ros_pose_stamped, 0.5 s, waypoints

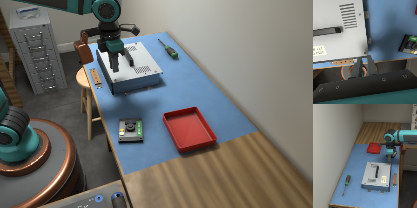R 480 -229 116, 0 0 -100, -6 -100 0, 16. Camera 195 -957 633, 40 62 -67, 85 -52 3
pose: {position: {x: 0.4799, y: -0.2292, z: 0.1163}, orientation: {x: 1.000, y: -0.032, z: 0.001, w: 0.001}}
gripper: {position: 0.0156}

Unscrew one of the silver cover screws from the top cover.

pose: {position: {x: 0.4784, y: -0.2294, z: 0.0698}, orientation: {x: 0.989, y: -0.149, z: 0.001, w: 0.002}}
